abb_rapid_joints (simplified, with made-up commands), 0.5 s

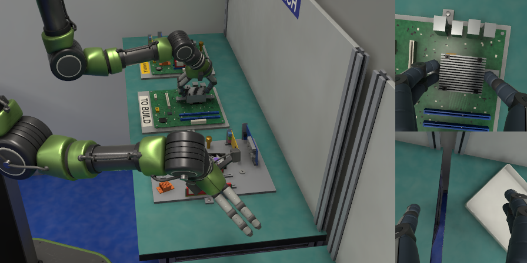R joints -3 22 82 38 -92 50, 697 -105 166, 60 13 -79, 52 -81 26, 126, tips 0 -75 146, 12 74 147, -12 74 147. L joints 36 0 96 -11 -54 165, 415 540 51, -18 30 -94, 90 43 -4, 69, tips 0 44 145, 12 -42 147, -12 -42 147. Torso joints 712. Base. Camera 806 -868 920, -21 79 -58, 96 27 2
T_ROB_R: MoveAbsJ [-3.2,22.5,82.0,38.1,-92.3,49.5], v10, fine, tool0;
T_ROB_R: g_MoveTo 126.1;
T_ROB_R: Set_thumb [0.0,-74.9,145.6];
T_ROB_R: Set_index [11.5,73.6,146.7];
T_ROB_R: Set_middle [-11.5,73.6,146.7];
T_ROB_L: MoveAbsJ [35.5,-0.3,95.5,-11.2,-54.1,165.4], v10, fine, tool0;
T_ROB_L: g_MoveTo 69.2;
T_ROB_L: Set_thumb [0.0,44.1,144.6];
T_ROB_L: Set_index [11.5,-42.2,146.6];
T_ROB_L: Set_middle [-11.5,-42.3,146.5];
Set_torso [711.9];
Set_base [0.0,0.0,0.0];

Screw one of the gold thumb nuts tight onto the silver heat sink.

T_ROB_L: MoveAbsJ [35.5,-0.2,98.8,-10.8,-57.4,164.7], v50, fine, tool0;
T_ROB_L: g_MoveTo 69.9;
T_ROB_L: Set_thumb [0.0,44.1,145.6];
T_ROB_L: Set_index [11.5,-43.1,146.6];
T_ROB_L: Set_middle [-11.5,-42.2,146.6];
